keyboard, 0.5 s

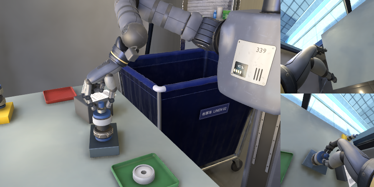R -118 311 655, 0 100 1, -99 0 -13, 28, tips 15 26 124, 24 68 126, 6 69 125, -10 40 66, -21 39 59. L 219 236 212, 0 100 0, 85 0 52, 96, tips 15 12 123, 21 -106 124, 4 -106 125, -13 -107 122, -28 -104 102. Base. Camera 465, 0 39 92, 100 1 0

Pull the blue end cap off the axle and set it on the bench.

R> x14 thumb 0 8 -1 index 0 -10 0 middle 0 -7 1
